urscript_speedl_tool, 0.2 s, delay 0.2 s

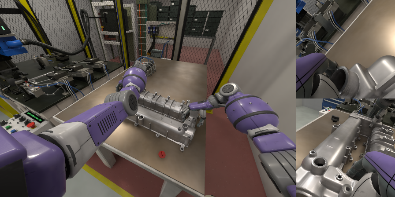R 229 435 340, -15 96 -26, -87 0 49, 60, tips 15 10 124, 21 85 126, 4 85 126, -13 85 121. L -157 422 584, -10 98 -19, 87 0 -49, 87, tips 15 4 124, 21 -98 125, 4 -98 125, -13 -99 122. Base. Head 26 39. Camera 1404, 0 63 78, 100 0 0

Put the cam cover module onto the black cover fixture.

speedl(in_tool([-0.004, 0.001, 0.009, 0.00, 0.00, 0.00]), a=5) # right
rq_move(95) # right
set_thumb([0.000, 0.000, 0.000]) # right
set_index([0.000, 0.000, 0.000]) # right
set_middle([0.000, 0.000, 0.000]) # right
set_ring([0.000, 0.000, 0.000]) # right
speedl(in_tool([0.002, -0.002, 0.015, 0.00, 0.00, 0.00]), a=5) # left
rq_move(25) # left
set_thumb([0.000, 0.000, 0.000]) # left
set_index([0.000, 0.000, 0.000]) # left
set_middle([0.000, 0.000, 0.000]) # left
set_ring([0.000, 0.000, 0.000]) # left
set_base([0.000, 0.000, 0.00])
set_head([0.00, 0.00])
